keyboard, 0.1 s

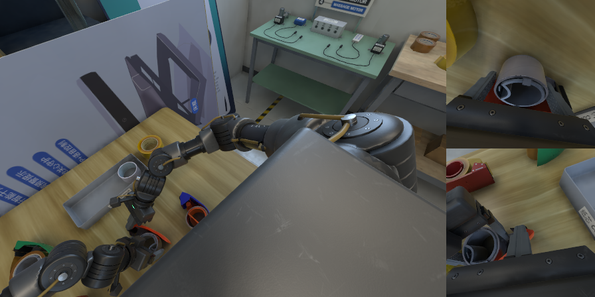R -336 683 143, -51 73 -46, -68 -1 73, 0. L -269 725 83, 14 94 31, -91 0 40, 92. Base. Camera 757, 0 82 58, 100 0 0

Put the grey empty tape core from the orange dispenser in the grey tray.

L> x3
